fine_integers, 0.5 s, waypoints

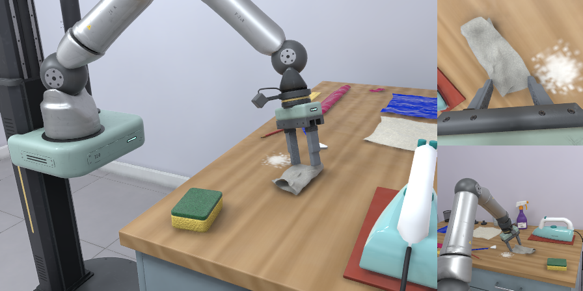R 669 74 26, 26 -18 -95, -77 54 -32, 61. Camera 898 -727 379, -45 82 -36, 88 48 -2
66924,7400,2589,-13644,26241,-4343,6081

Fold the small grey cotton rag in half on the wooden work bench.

66825,7454,1789,-13881,26675,-3386,5479
